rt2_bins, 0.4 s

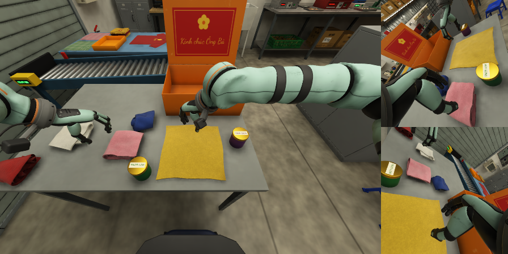R 493 0 145, -4 -5 -100, 70 71 -6, 43, tips 12 12 104, 17 67 105, 3 67 105. L 437 278 165, 0 0 -100, -75 67 0, 43, tips 13 -12 104, 18 -67 105, 3 -67 105. Base. Head 0 36. Camera 211 1 474, 64 0 -77, 0 -100 0

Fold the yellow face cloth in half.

0 127 105 125 131 125 98 120 128 128 128 128 128 128 128 128 128 144 102 125 128 128 153 119 128 128 128 128 128 128 128 128 128 128 128 128 128 128
